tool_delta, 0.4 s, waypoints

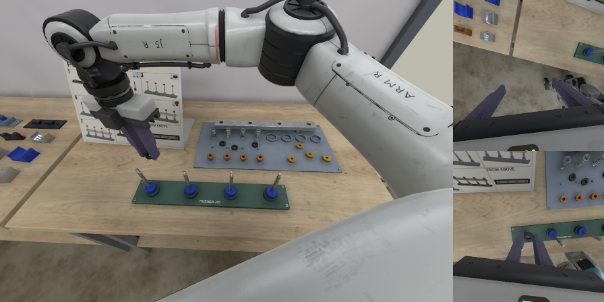R -207 334 275, 1 100 0, 96 -1 -28, 25. L -526 224 74, 0 100 0, 94 0 34, 128. Base. Head -20 50. Camera 480, 0 76 64, 100 0 0

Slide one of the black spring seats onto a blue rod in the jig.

R457487495500499513475 L500500500 B500500500 E501500
